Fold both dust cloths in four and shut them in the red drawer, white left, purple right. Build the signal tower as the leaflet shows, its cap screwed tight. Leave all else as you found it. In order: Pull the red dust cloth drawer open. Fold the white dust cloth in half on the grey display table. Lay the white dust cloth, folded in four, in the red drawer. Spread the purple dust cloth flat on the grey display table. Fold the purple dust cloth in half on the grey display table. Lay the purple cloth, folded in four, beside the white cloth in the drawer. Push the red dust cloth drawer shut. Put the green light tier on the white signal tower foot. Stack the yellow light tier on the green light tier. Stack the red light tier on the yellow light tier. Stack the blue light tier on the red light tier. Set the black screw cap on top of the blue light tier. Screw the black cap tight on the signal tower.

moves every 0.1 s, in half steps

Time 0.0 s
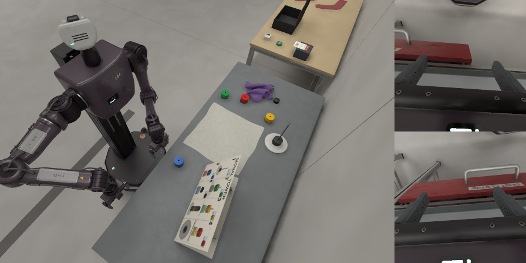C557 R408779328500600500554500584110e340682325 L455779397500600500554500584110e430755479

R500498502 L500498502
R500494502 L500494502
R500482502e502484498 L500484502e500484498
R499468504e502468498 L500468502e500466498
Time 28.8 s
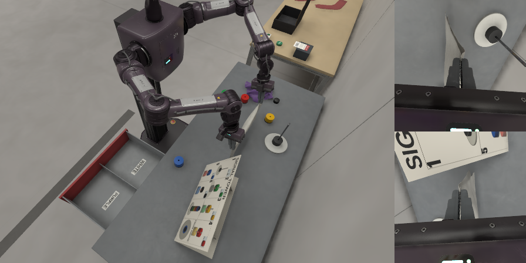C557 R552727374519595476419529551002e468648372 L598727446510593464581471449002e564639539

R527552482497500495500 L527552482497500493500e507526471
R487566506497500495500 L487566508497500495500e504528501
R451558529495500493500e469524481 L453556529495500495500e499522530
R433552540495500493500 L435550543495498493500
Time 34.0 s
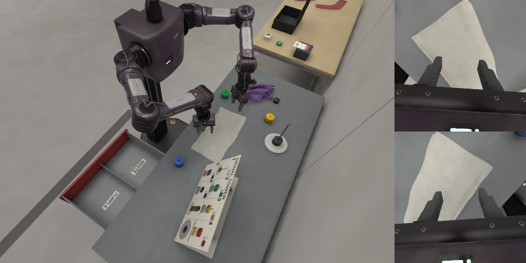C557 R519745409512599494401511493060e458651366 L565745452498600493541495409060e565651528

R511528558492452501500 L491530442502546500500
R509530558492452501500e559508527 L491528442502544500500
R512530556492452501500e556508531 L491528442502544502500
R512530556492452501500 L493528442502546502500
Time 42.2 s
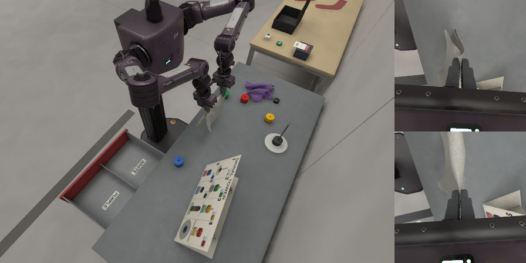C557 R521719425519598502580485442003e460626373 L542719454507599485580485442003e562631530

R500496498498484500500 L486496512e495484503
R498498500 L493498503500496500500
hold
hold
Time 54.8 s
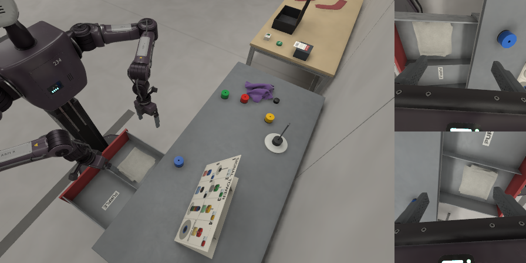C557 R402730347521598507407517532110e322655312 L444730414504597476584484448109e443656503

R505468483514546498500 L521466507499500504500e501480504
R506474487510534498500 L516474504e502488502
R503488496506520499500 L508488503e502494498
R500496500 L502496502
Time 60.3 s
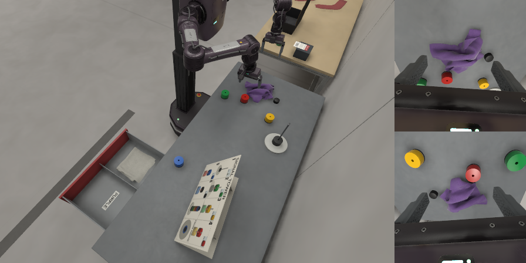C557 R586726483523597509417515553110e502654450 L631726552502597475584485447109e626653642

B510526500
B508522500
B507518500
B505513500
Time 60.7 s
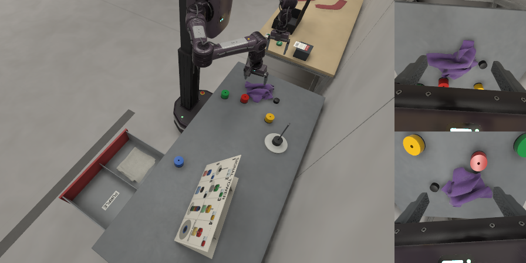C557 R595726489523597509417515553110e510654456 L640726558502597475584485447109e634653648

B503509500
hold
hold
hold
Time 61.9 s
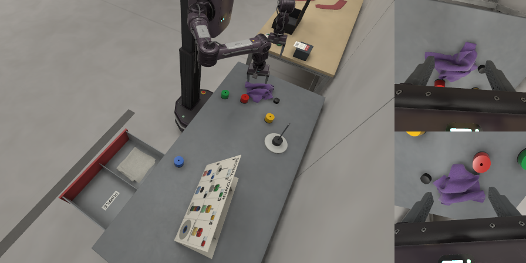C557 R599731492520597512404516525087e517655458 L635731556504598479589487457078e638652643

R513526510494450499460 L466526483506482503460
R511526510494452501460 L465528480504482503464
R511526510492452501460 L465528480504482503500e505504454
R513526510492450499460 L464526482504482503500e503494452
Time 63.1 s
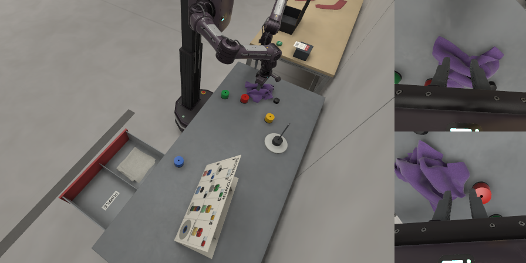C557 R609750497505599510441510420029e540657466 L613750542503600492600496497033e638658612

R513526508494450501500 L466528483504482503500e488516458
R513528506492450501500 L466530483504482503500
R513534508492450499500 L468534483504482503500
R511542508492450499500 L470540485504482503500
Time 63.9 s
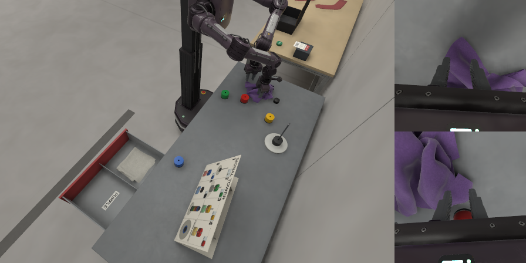C557 R614771499500600501509501400029e555662477 L602771535500600499597500524033e631672597

R500538500498488500500 L500538502500496500500
R498528502498494500500 L497526504
R496524501 L497524504
R498524502 L498524502
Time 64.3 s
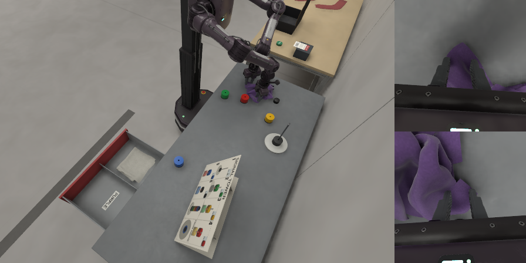C557 R614779499500600500515500401029e556666480 L602779536500600500597500526033e629676596

R500520502 L500522500
R498512502 L502512502
R496506501500500500497
R498506502500500500490
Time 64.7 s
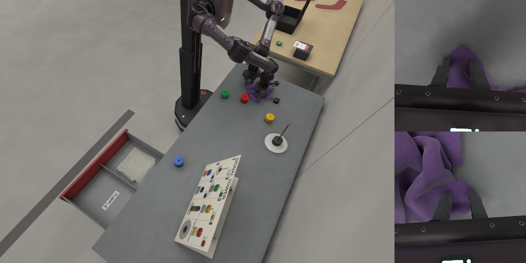C557 R614781499500600500515500401029e557667481 L602781535500600499597500525033e628678596

R498506502500500500490
R496506501500500500490
R496506499498500500505
hold
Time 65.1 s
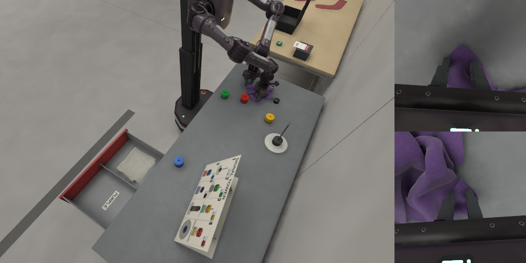C557 R614781500501600501516501401019e557667480 L602781535500600499597500525033e628678596

hold
hold
hold
R496506501500502502495 L500504502500500500495
hold
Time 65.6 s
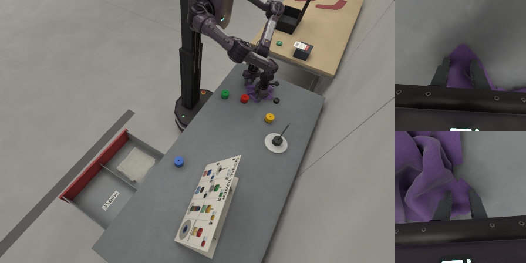C557 R614781499500600501515500401028e557668480 L602781535500600499597500525033e628678596

hold
R496506501498500500495
hold
R496506499498500500495 L497504504502500500495
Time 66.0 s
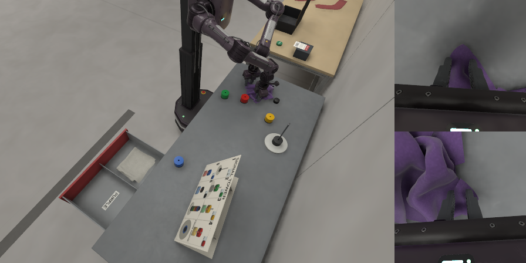C557 R614781500501600500515500401018e557668480 L602781535500600499597500525028e628678596

hold
R496506497500500502496 L500504502500500500495
hold
R496506499498500500497 L499504504500500500495
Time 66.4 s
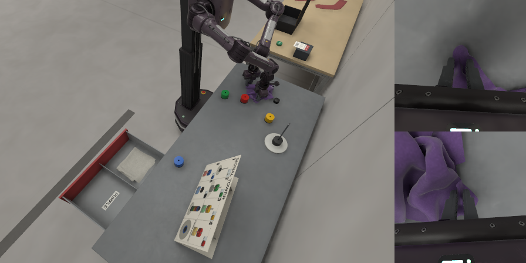C557 R614781500500600501515501401009e557668481 L602781535500600500597500525019e628678596

hold
R496506499498500500497 L498504502500500500496
hold
L499504504500500500497
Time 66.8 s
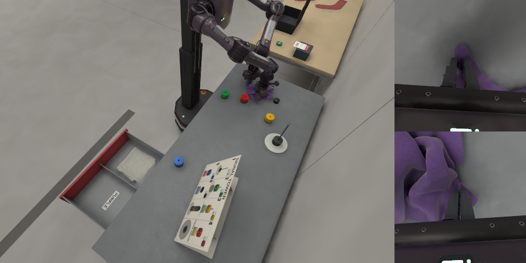C557 R614781499501600500515500401002e557667480 L602781535500600500597500525010e628678596

hold
L500504502500500500497
R496506499500500502505
hold
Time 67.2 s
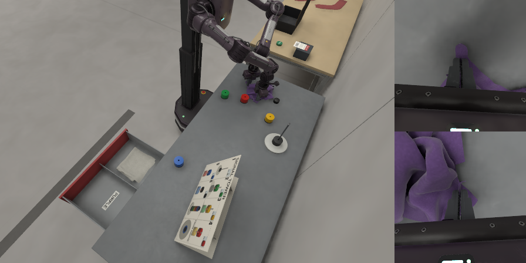C557 R614781499500600500515500401002e557668481 L603781535500600499597500525002e628678596

hold
hold
L498504502500500500505
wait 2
R496484501 L498482502
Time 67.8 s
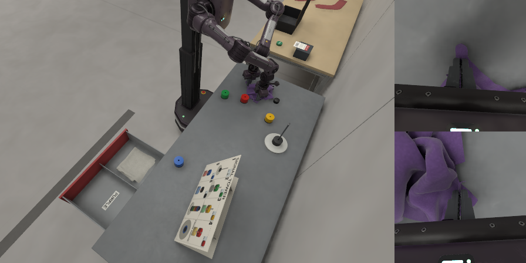C557 R614781499500600500516500401003e557668481 L602781536500600500597500525002e628678596

R498456502 L500454502
R502422500500502498500 L504422503
R502398502501506494500 L505400505498500498500e521440509
R502392498502514486500 L513392510497500493500e521416507
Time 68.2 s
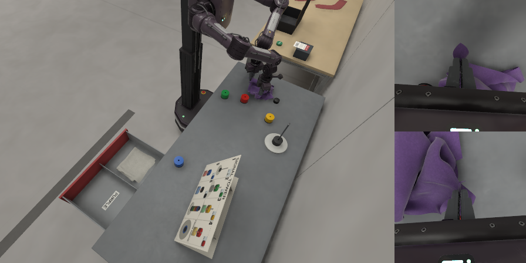C557 R615763499504600500512500401003e553659476 L604763536502600498597499525002e632669598

R505394495506522477500 L524394512494500489500e520402515
R508398489507528471500 L535398511492500487500
R510400487507532467500 L538402514492502485500e508406526
R512402488508536463500e423474464 L542406517492502485500e500394526
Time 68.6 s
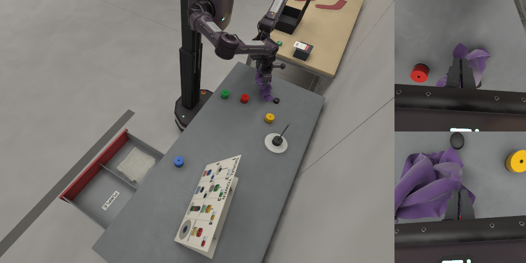C557 R617740496528596502490505401003e537650465 L612740539513599492596490525002e636648604

R510402489508536463500 L544406515490500484500e497408536
R509404491505534464500 L544406515490500484500e495426544
R507410491505534464500 L544410515490500484500e487426543
R507414491508536463500 L547414511491500482500e485432542
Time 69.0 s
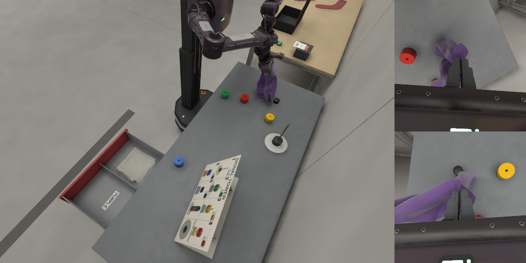C557 R619719494553585496466516407003e521645460 L622720541525596484594480526002e634629613

R505414493508536463500 L549416510491502482500e489452547
R505416493505536464500 L549416510490502484500e485452548
R505418495505534464500 L549418512490500484500e479448547
R503418496505534464500 L549422510490500484500e480460541
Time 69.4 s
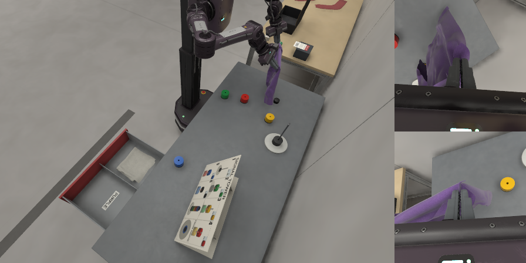C557 R620701492572567483450533420003e512644458 L633701543536590477592470527002e630617624

R501424496505532466500 L545428507492500485500e486476538
R503430496505530470500 L543434507492500485500e489484533
R503438496504528472500 L540440506492500487500
R500440498504526474500 L540442506494498487500
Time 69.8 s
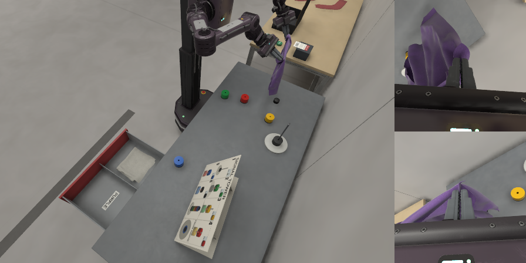C557 R621686492581551469444550434003e512641459 L642687543545585471589463528002e627612633

R498440498504526474500 L540442506494498487500
R497440495504528474500 L542442506494498487500
R495442495504530476500e561452524 L541444508494498487500
R498448502503524478500e560436533 L532450503494500489500
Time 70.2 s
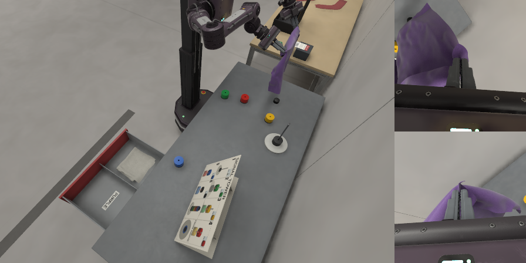C557 R621672491582536455443563448003e521634462 L651674544552579467585456530002e625611638

R500456502501520482500e547432536 L526458502495500491500
R498474502e528454527 L514476502497500495500
R496492501500504498500 L502490500
R496500499
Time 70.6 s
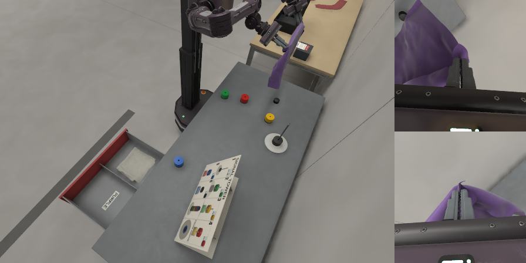C557 R621668491580532450444567452003e527624467 L654670544555576466583455531002e625610641

hold
hold
hold
L497500504
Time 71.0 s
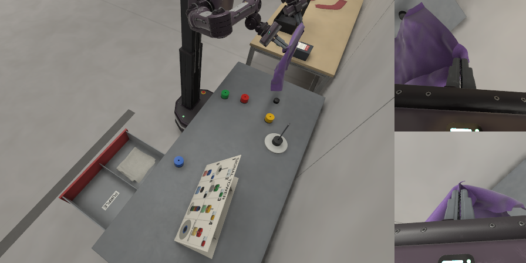C557 R621668491580532450444567452003e527624467 L654670544555576466583454531002e625610640

hold
hold
L496498501
hold
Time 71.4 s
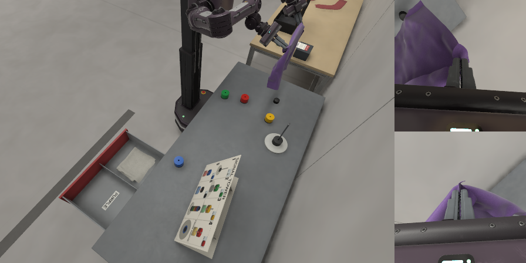C557 R621668491581532450444567452003e527624467 L654670544555576466583455531002e625610640

hold
hold
hold
R494498499 L501498504
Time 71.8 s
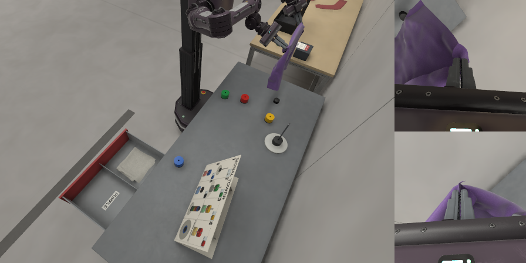C557 R621668491580532450444567452003e527624467 L654670544555576466583455531002e625610641

R493498495e486494498 L503498509
R491498493e482490499 L502500510
R491498493e482492499 L502500512
R491500493e484494500 L504498513
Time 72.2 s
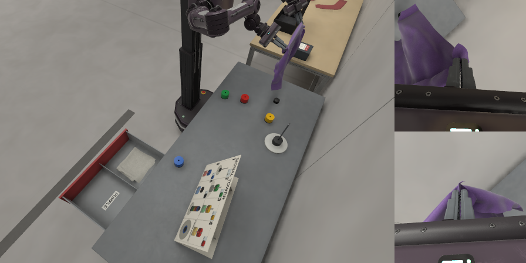C557 R620668489581532450444567452003e524623467 L655670546555576465583455531002e625611643

R491500493e484494498 L504498511
R491498491e484494500 L504500511
R490498488e482494499 L504500513
R490500488 L506498515
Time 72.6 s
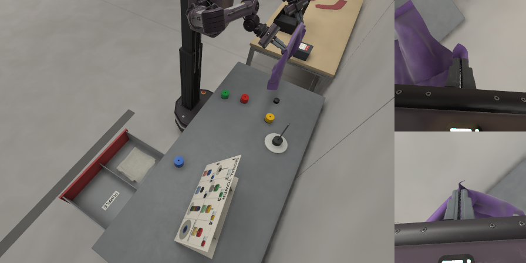C557 R618668487581532451444567451003e520621466 L656670548554576465584455531002e625612645

R499498506 L496498499
hold
hold
hold
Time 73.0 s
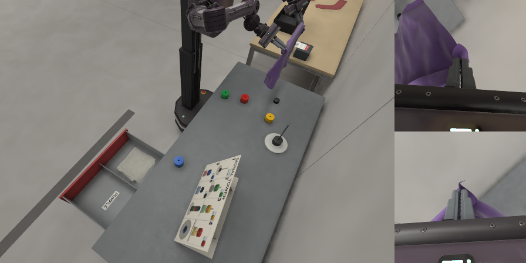C557 R619668488581532450444567452003e521620467 L656670547555576466583455531002e625612644

hold
hold
hold
hold
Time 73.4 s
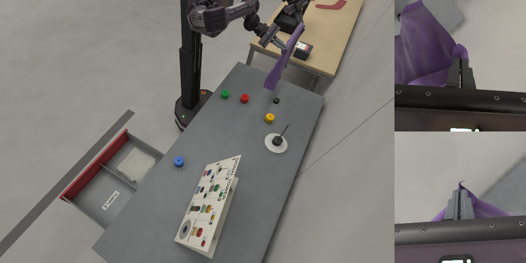C557 R619668488581532450444567452003e521620467 L656670547555576466583455531002e625612644

R496500497 L501500504
R493500493 L503500509
R491498491e486496500 L502498510
R489498490e485490504 L504498513
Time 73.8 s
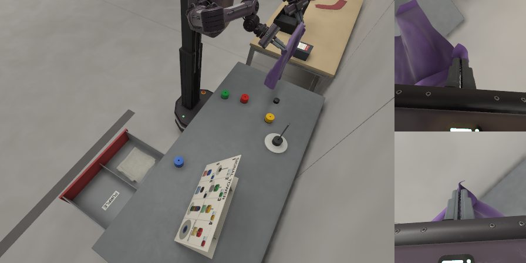C557 R618668487581531450444567452003e519620467 L656670548554576465584455531002e625612645

R489500490e486498498 L506498515
R490500488 L506498515
R500500502500502500500 L498500500
L496500497
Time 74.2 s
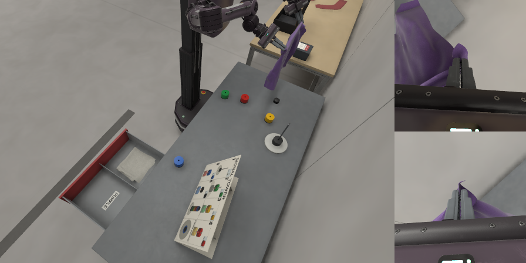C557 R618668487581531451445568451003e517619466 L656670548554576465584455531002e625613646

hold
hold
R494498499
hold
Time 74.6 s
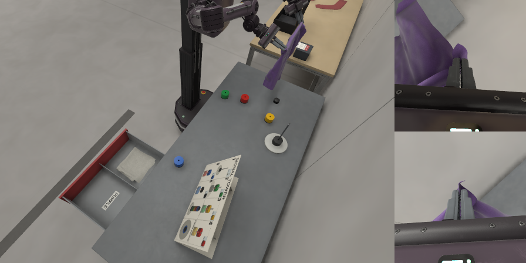C557 R618668487581531451445568452003e518619467 L656670549554576465584455531002e625612646

hold
hold
L499498504500500500500
L499498504
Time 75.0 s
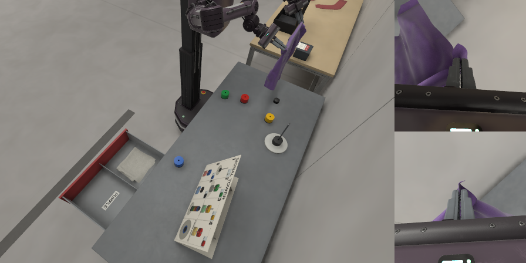C557 R618668487581531451445568452003e518619467 L656670549554576465584455531002e625612646

hold
hold
hold
hold
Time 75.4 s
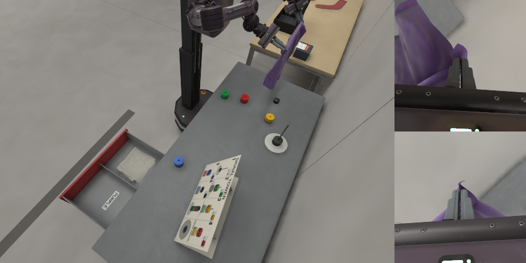C557 R618668487581531451445568452003e518619467 L656670549554576465584455530002e625612646

hold
hold
hold
hold
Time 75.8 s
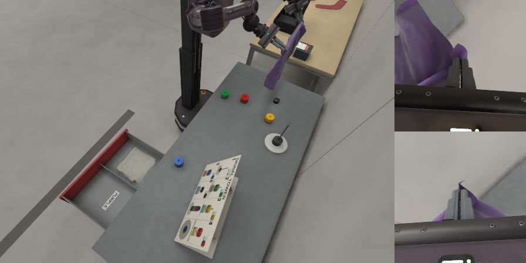C557 R618668487581531451445568452003e518619467 L656670549554576465584455530002e625612646

hold
hold
hold
hold
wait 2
